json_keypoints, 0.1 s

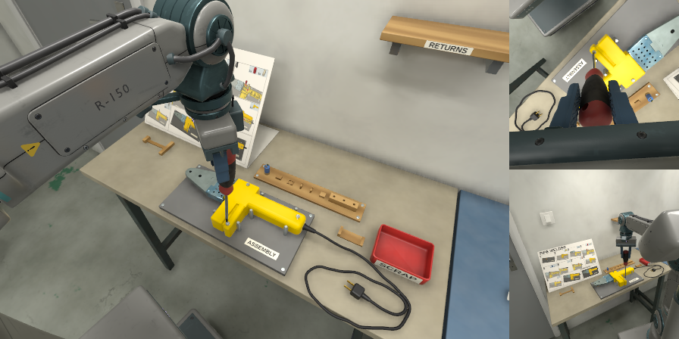R 380 71 227, -1 0 -100, 47 88 -1, 32. Camera 192 -193 567, 49 46 -74, 67 -74 -3
{"arm": {"points": [380.9, 71.0, 347.1, 367.5, 47.7, 227.3, 392.1, 93.7, 226.9]}}

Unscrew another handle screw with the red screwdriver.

{"arm": {"points": [379.6, 68.6, 347.0, 359.9, 58.2, 227.2, 397.2, 79.5, 226.9]}}
